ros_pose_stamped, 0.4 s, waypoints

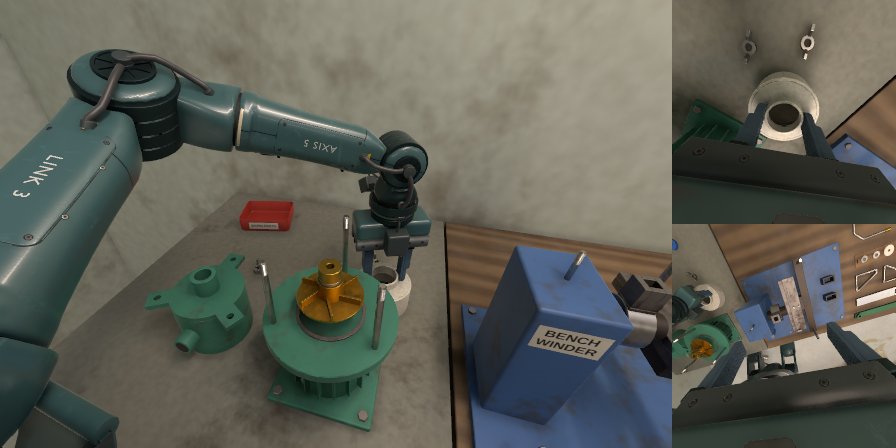R 422 -201 382, 0 0 -100, 0 -100 0, 110. L 485 87 62, 1 0 -100, 47 -88 0, 48. Base. Head 21 34. Camera 111 32 418, 77 30 -57, 36 -93 0
right_pose: {position: {x: 0.4220, y: -0.2011, z: 0.3816}, orientation: {x: 1.000, y: 0.000, z: 0.000, w: 0.000}}
right_gripper: {position: 0.1100}
left_pose: {position: {x: 0.4853, y: 0.0874, z: 0.0620}, orientation: {x: 0.970, y: 0.241, z: 0.003, w: 0.001}}
left_gripper: {position: 0.0481}
base: {forward: 0.0000, left: 0.0000, turn_left: 0.000}
head: {pan: 0.369, tilt: 0.601}

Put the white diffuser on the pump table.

right_pose: {position: {x: 0.4225, y: -0.2011, z: 0.3815}, orientation: {x: 1.000, y: 0.000, z: 0.000, w: 0.000}}
left_pose: {position: {x: 0.4853, y: 0.0874, z: 0.0590}, orientation: {x: 0.971, y: 0.241, z: 0.002, w: 0.001}}
left_gripper: {position: 0.0651}
base: {forward: -0.0002, left: -0.0002, turn_left: 0.000}
